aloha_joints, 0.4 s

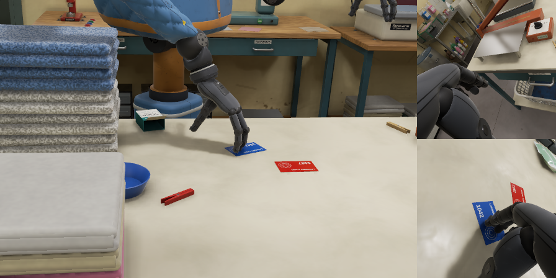R joints 66 52 -117 98 27 -35 69, 408 -291 27, -16 -10 -98, 94 28 -18, 96, tips 17 -13 122, 29 106 123, 6 107 124, -18 107 121. L joints 15 29 10 111 31 -90 2, 481 403 251, 0 0 -100, -100 0 0, 96, tips 17 13 122, 29 -106 124, 6 -107 125, -18 -107 121. Torso joints 563. Camera 1060 -1214 470, -55 75 -37, 80 60 4
[0.263, 0.511, 0.176, 1.931, 0.537, -1.576, 0.030, 1.00, 0.017, 0.013, 0.122, 0.029, -0.106, 0.124, 0.006, -0.107, 0.125, -0.018, -0.107, 0.121, 1.154, 0.916, -2.042, 1.715, 0.464, -0.617, 1.212, 1.00, 0.017, -0.013, 0.122, 0.029, 0.106, 0.123, 0.006, 0.107, 0.124, -0.018, 0.107, 0.121, 0.563]

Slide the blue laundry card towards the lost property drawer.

[0.265, 0.511, 0.175, 1.931, 0.536, -1.577, 0.030, 1.00, 0.017, 0.013, 0.122, 0.029, -0.106, 0.124, 0.006, -0.107, 0.125, -0.018, -0.107, 0.121, 1.190, 0.926, -2.052, 1.509, 0.661, -0.513, 1.125, 1.00, 0.017, -0.013, 0.122, 0.029, 0.106, 0.124, 0.006, 0.107, 0.125, -0.018, 0.107, 0.121, 0.563]
